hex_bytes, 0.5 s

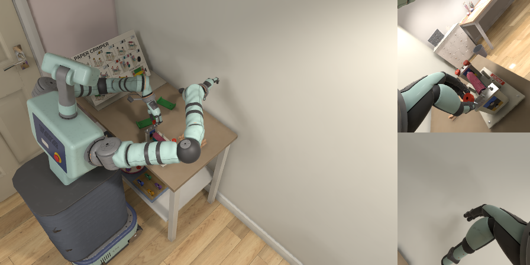R 150 1050 1103, 28 88 39, 50 -48 72, 81, tips 13 -10 103, 18 89 104, 3 90 105. L -107 1218 1031, 0 100 0, -73 0 68, 16, tips 14 -26 105, 20 -55 105, 5 -54 105. Base. Camera 1363, 7 78 62, 100 -9 0

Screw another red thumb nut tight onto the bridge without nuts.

8008008008008008000008008008008008008008008008007D982084382A82C803FD07F38007F7800800800800800800800800800
